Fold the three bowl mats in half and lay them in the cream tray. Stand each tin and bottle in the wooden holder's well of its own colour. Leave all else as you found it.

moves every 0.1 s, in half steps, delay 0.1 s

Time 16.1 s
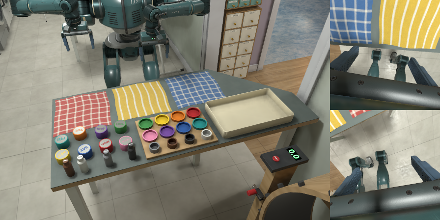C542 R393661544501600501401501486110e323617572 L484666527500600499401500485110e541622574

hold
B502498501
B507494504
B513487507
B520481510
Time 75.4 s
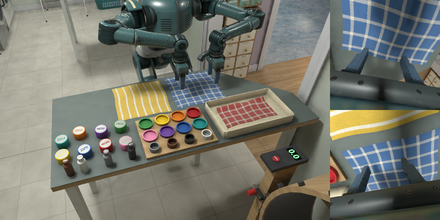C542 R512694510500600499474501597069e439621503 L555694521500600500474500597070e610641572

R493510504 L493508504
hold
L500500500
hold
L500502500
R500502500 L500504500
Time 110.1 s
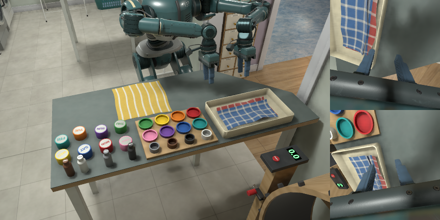C542 R544675492507597478472523593044e465613505 L586674505507597478472523593045e618633581

R493498504 L492498503
R499500501
hold
hold
B500500496
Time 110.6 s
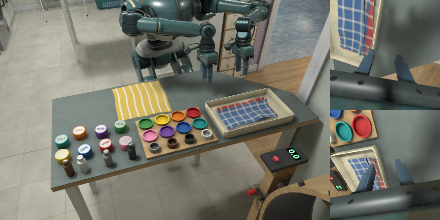C542 R543675492506598479472522593044e465613505 L585674505507598479472522593045e617633581

B500500483
B500500466
B500500450
B500500441
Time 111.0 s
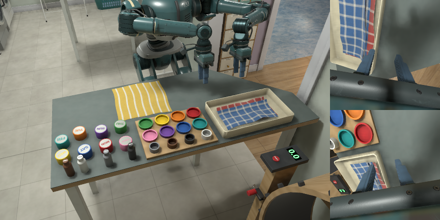C542 R534675489504598478479522595044e455613509 L577674499505598478479522595045e614633569

B500500438
B500500440
B500500448
B500500462
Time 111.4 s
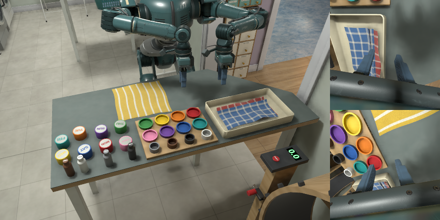C542 R510675485500598478497522598044e436613518 L554674486501598478497522597045e604633549

B500500480
hold
hold
hold
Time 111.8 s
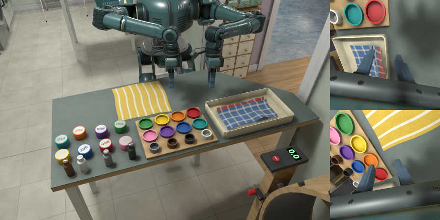C542 R503675484499598478502522598044e433613520 L547674484500598478502522598045e601633546

hold
hold
R490500502501498499503 L492500503500498500500
R480502503503496500504 L479502508503496500503
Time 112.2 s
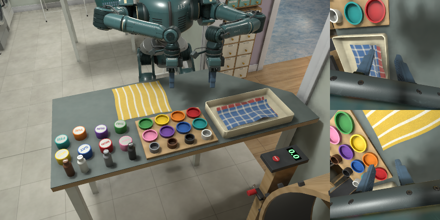C542 R503675485499598478502522598047e432613521 L547674484500598478501522598045e601633545

R468502505503494500500 L465504511504496498500
R456504505506494500503 L456506514506494500506
R446506507507492498500 L445506517506492500500
R442510509508490500503 L438508519508490500503
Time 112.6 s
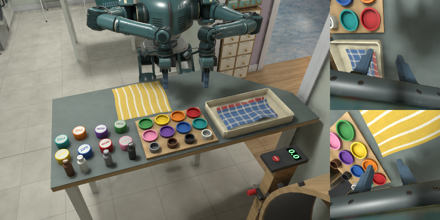C542 R493676486501598482497518598051e423614522 L537675487501598482497518598051e595633542

R441510507508490500500 L438512519508490500500
R441512507507492501503 L438514519506492500503
R439514509507492501500 L440516520506492500500
R439516509507492501500 L440516520507492501500e456502483
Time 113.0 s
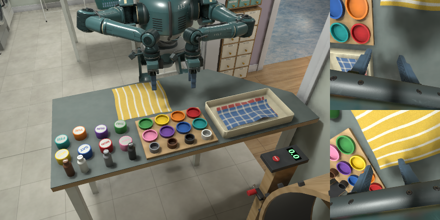C542 R480678487502599488490513599057e411617526 L523678491502599487490513599057e585634537

R441518507507492501500 L441518518507492501500e454500484
R444518507507492501505 L441518518507492501505
R442518509507492501500 L441518518506492500500
R442520509506492500503 L441520518504492501503
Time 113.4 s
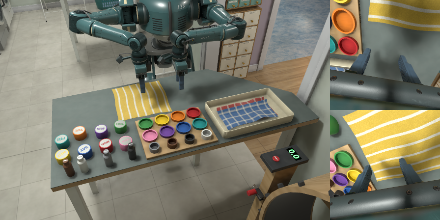C542 R467682489502600493483507598062e401621530 L510682495503600493483508598062e574635533

R444524507506494500500e464510524 L442524517506492503500
R445526506506494503500 L444528516506494503500
R446528507506492503500 L445530517504494501500
R446532507506494503504 L445532517504494501504
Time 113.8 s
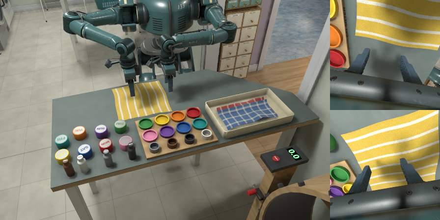C542 R455688491502600497478503597065e393624536 L497688499502600497478503597065e564638532

R451532505503496503500 L449530515503494503500
R459528505503496503500 L458526512503496503500
R470520505504496501500 L469520509503496503500
R479514502 L478514506
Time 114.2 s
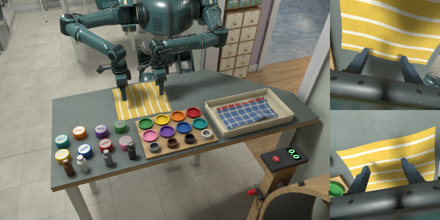C542 R446694492500600500475501597069e389627539 L488694501500600500475501597069e557642531

R489508500 L489508503
hold
hold
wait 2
R501504499 L500502500
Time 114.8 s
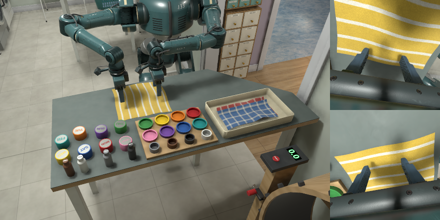C542 R444695492500600500474500597069e387628540 L486695502500600500474500597069e555643531

R501508499 L500508500
R500512500500498500500 L501514501
R503516500 L501516501
R503520500 L501518501
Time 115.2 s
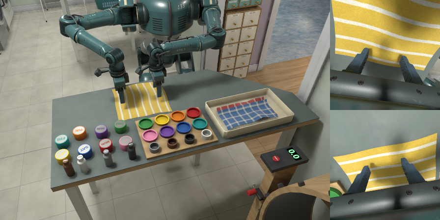C542 R444698492500600500474500596069e388629539 L486698502500600500474500597069e555644531

R501522499501500501497 L501522501501500499497
R501522499 L501522501e501504501
R501518499 L500518500
R501512499 L500512500
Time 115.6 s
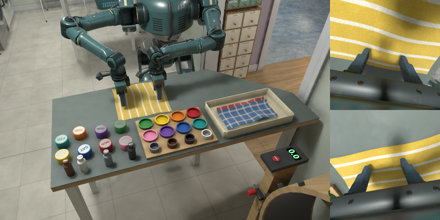C542 R445702491500600501474499596066e389630538 L487702502500600500474500597066e555646532

R501510501 L500510500
hold
R500500500
hold
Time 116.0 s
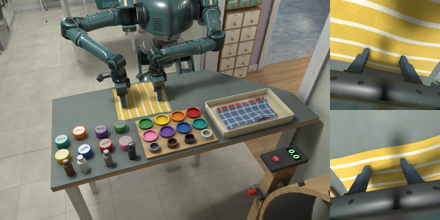C542 R445704492500600501474499596066e389631538 L487704502500600500474500597066e555647532

hold
L500500500
R500504500 L500504500
R500508500 L500506500
R500508500 L500508500
R500508500 L500508500
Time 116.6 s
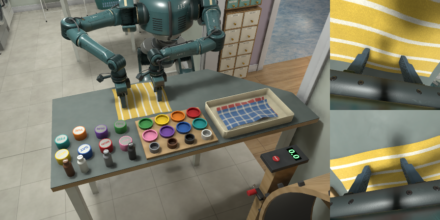C542 R445705492500600501474499596066e389631538 L487704502500600500474500596066e555647532

R500508500 L500510500
R500510500
R500510500
hold
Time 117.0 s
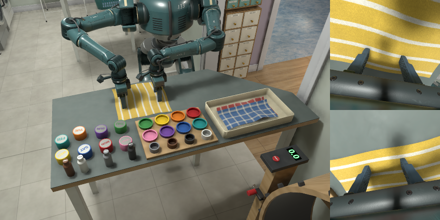C542 R445705492500600500474500596066e389632538 L487704502500600500474500596066e555647532

L500508500
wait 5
R500508500500500500500
hold
R500510500
hold
hold
hold
hold
R500508500500500500493 L500510500500500500493
hold
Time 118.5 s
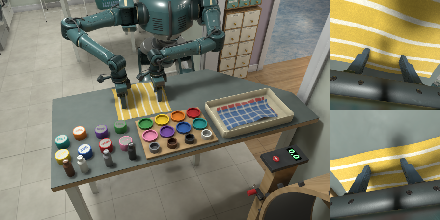C542 R445705492500600500474500596065e389632538 L487704502500600500474500596065e555647532

L500508500
hold
R500510500500500500492 L501508499500500500492
hold
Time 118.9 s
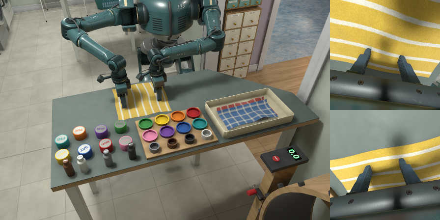C542 R445705492500600500474500596053e389632538 L486704502500600500474500597053e555647532

L501510499
R499508499
R499508499500500500492 L501510499501500499491
hold
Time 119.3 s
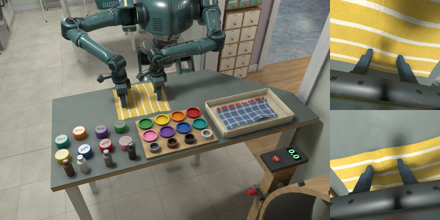C542 R445705492500600500473500596046e389632538 L487704502500600500474500597045e555647532

R500510500 L500508500
hold
R499510499500500500490 L500510500500500500492
R499508499
R497508500500500500490
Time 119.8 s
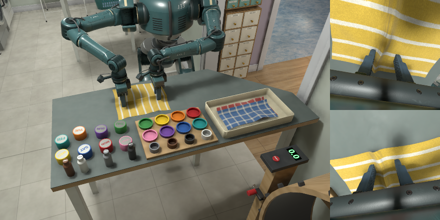C542 R445705492500600500473500596037e389632538 L486704502500600500474500597038e555647532

L501508499
R499510499 L501508499501500499492
hold
L500510500
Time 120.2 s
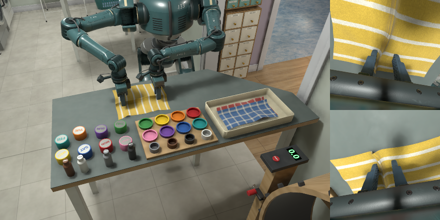C542 R445705492500600500473500596029e389632538 L486704502500600500474500597031e555647532

R499508499
R499508499500500500494 L500510500500500500490
L500510500500500500490
R500510500 L501508499500500500490
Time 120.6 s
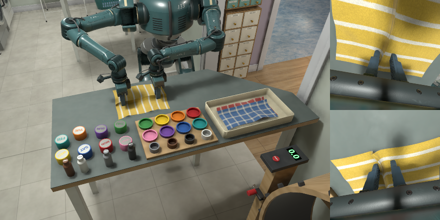C542 R445705492500600500473500596024e389632538 L486704502500600500474500597023e555647532

hold
R499510499501500501490 L501510499
L503510500501500499492
R499508501 L503510500501500499492
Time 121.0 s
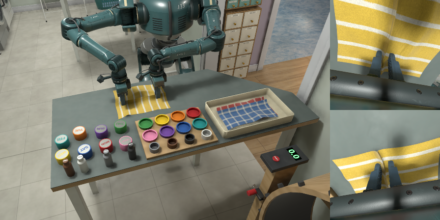C542 R445705491499600500473500596015e389632538 L486704502500600500474500597007e555647532

R499502499 L499502499500500500508
hold
L501502499
R500502500
hold
